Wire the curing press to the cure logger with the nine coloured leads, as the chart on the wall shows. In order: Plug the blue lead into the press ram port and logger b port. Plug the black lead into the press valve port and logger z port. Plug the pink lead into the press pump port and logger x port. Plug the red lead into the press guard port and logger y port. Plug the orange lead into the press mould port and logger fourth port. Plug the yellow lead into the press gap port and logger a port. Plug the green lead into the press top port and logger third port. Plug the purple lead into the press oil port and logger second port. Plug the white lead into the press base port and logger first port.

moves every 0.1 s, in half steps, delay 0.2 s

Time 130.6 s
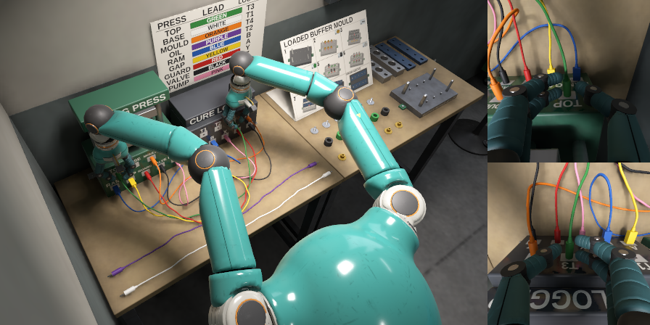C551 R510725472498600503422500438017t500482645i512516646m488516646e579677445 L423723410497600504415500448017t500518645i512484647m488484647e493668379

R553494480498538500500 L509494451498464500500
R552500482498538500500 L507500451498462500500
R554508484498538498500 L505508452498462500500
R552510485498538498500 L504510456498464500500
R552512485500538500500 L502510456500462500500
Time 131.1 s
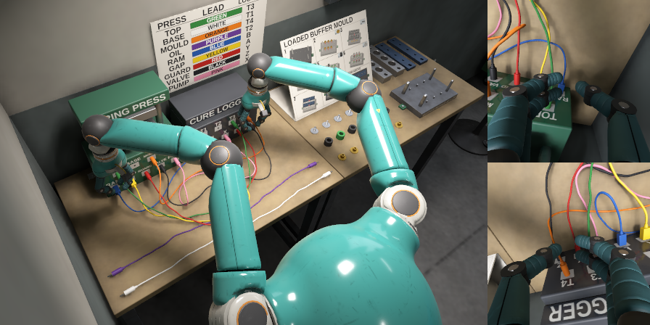C551 R523723467499600503406500466017t500482645i512516646m488516646e595673449 L426721398496600503436500423016t500518645i512484647m488484647e500664379

R551512487500538500500 L502510458500462500500
R551510487498540500500 L502510458498462500500
R549510487498538500500e551494498 L502512458498462500500
R549510487500538500500e550490495 L502512456500462500500
R549510487500538498500 L504512458500464500500
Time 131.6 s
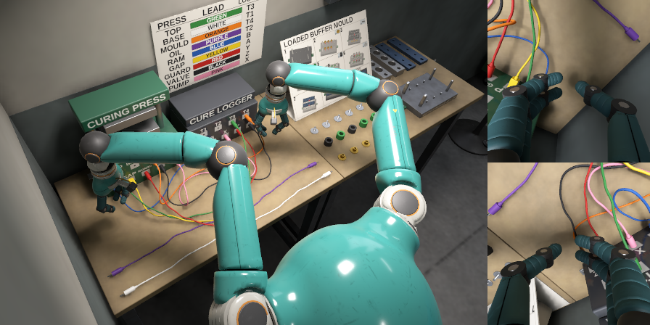C551 R537726463499600503400499501017t500482645i512516646m488516646e609673450 L427724386496600502466500406016t500518645i512484647m488484647e503665380

R551512487498538498500 L504510458498464500500e500500500
R551512487498538500500 L504512458498462500500
R551510487500538500500 L502510458500462500500
R551510487500538500500 L502510458500462500500
R549512487498538500500 L502512458500464500500
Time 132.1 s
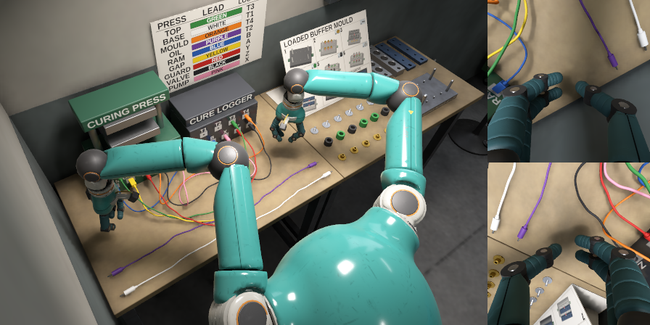C551 R551729459501600502407500536017t500482645i512516646m488516646e623672448 L428727375497600500501500400016t500518645i512484647m488484647e504666380

R549514487498538500500 L504516458498466500500
R547518487500534498500 L504518460498468500500
R545522488500532498500 L503520462498468500500
R541526489500530500500 L503524462500470500500e490506500
R536530491500528500500 L503530464500474500500e490506500
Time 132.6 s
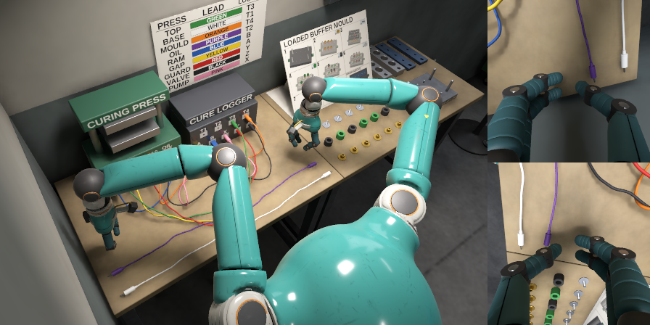C551 R565734455502600502426500567017t500482645i512516646m488516646e638673444 L429732362497600499535500406016t500518645i512484647m488484647e502669381

R534534490498526500500 L502534466500476500500
R530536492498524500500 L504536468498476500500
R526532493500520500500 L503534472500480500500
R522526492500516500500 L502528478500484500500
R515518495500512500500 L503518486500488500500
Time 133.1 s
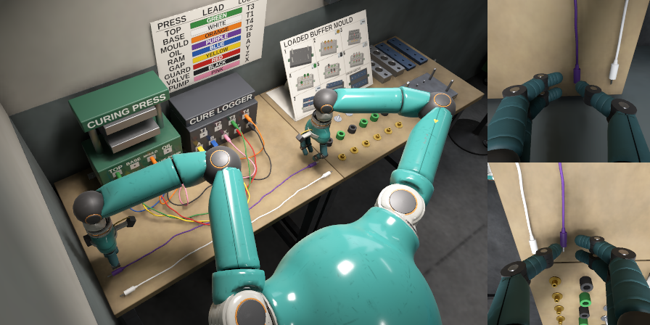C551 R573742452502600501442500581017t500482645i512516646m488516646e645675442 L429740354498600498554500416016t500518645i512484647m488484647e500672382

L501508494
hold
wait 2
R500500500
hold
L502498498
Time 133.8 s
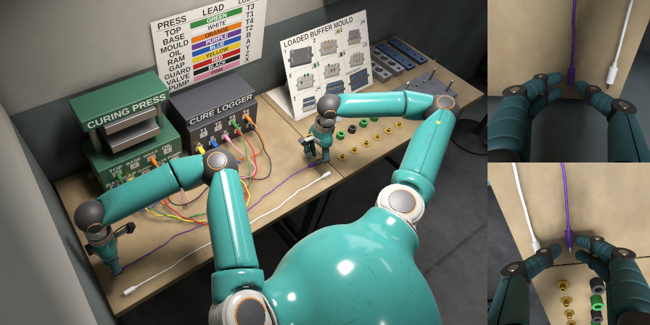C551 R575745452502600501448500585017t500482645i512516646m488516646e647676440 L429743352498600499560500420016t500518645i512484647m488484647e498674382

hold
L502498498
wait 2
R500514502 L500514500
R500528502500498500500 L498528498
R500532502 L498532498
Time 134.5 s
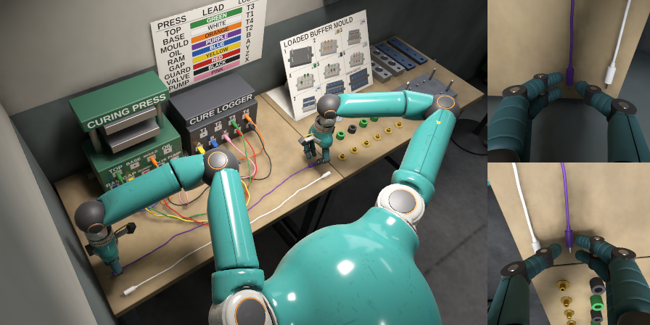C551 R575745452502600501448500585017t500482645i512516646m488516646e647676440 L430743351498600499560500420016t500518645i512484647m488484647e499674382

R500526500e495502503 L500526498
R500522500e493498503 L500522498
R500518500 L500518498
L500512500
R500506500t500501500
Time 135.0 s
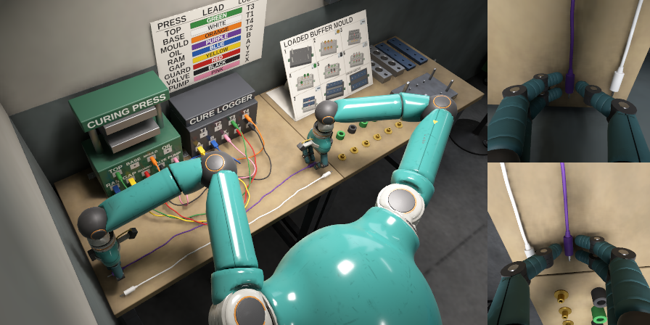C551 R576752452502600501447500585017t500482645i512516646m488516646e646677441 L430749351498600498560500420016t500518645i512484647m488484647e498678383

Rt500507498i500496499m500495499
Rt500512495i500491497m500491497
Rt500514494i500489496m500489496 Lt500497500i500503500m500504500
R500502498t500508497i500493498m500493498 Lt500496500i500504500m500505500
Rt500506498 L502502500t500496500
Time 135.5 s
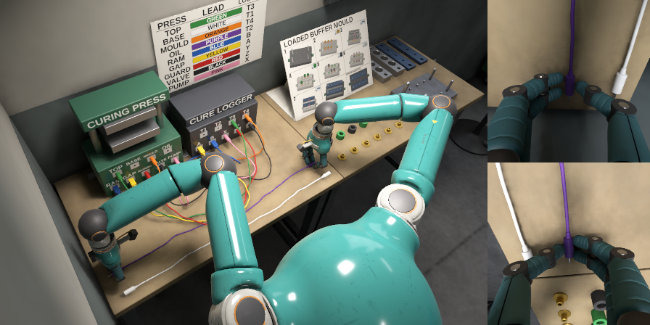C551 R575753452501600501447500585008t500487643i512513645m488513645e646677441 L430750351498600499560500420016t500518645i512485646m488484646e497678383

R500500498 Lt500496500i500504500m500505500
R500498498t500507498 L500498498t500501500i500499500m500501500
R500482498m500493498 L500484500t500496498i500502499m500503498
R496466501500498500500 L501468504500502500500t500491496i500505498m500506497
R479458502500488500500 L508458522500512500500t500488495i500508497m500508497
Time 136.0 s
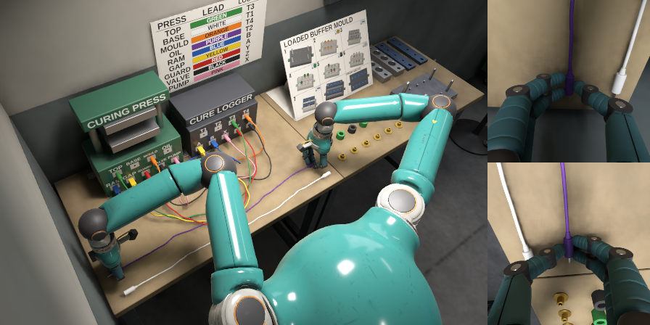C551 R575751452502600501447500585008t500488644i512512645m488512646e646676441 L430749351498600498560500420010t500515645i512487646m488488647e498678383

R463458503500478498500 L513458537500522500500
R448458506502468500500 L518458554500530500500i500508497m500508497e543474500
R442460507500464500500 L522458563500534500500e545474498
R440462507500462500500 L524460566500536500500
R438466504502462500500 L524464566500536500500
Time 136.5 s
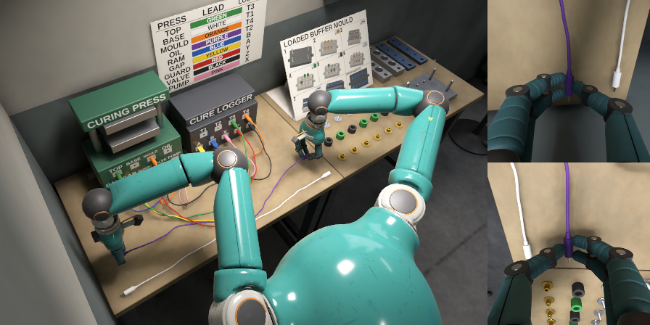C551 R567741453501600502432500574007t500488644i512512645m488512646e641675444 L433739360498600499545500411007t500513645i512488646m488489646e504673383

R436470504502462500500 L526468568500536498500
R436474504502464500500 L528474568500538498500
R438478504502464500500e441490509 L530480567502538500500
R438482502502462500500 L528484564502536500500
R438486502500462500500 L528486564500536500500e527496497
